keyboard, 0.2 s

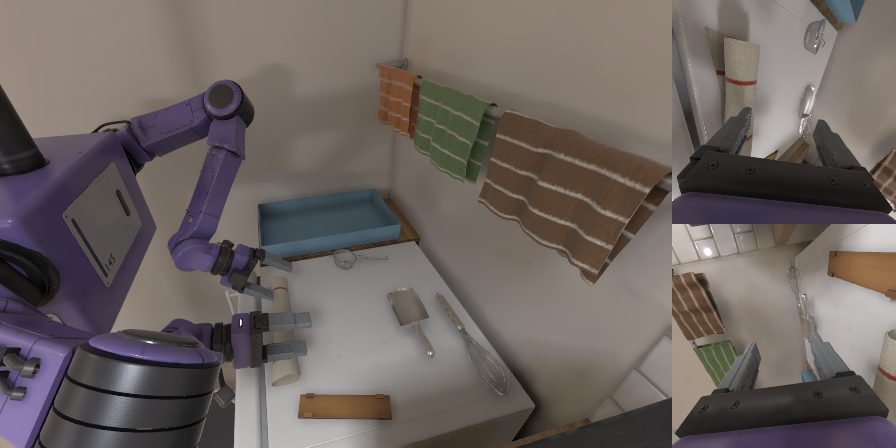R -75 493 356, 96 17 23, -17 98 -4, 70. L -156 538 543, 81 58 11, 56 -82 14, 87. Base. Camera 644, -1 57 82, 100 2 0

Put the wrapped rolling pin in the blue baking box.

R> d18 r12 s12 x4 L> d1 f2 s6 k2 e1 j7 x3
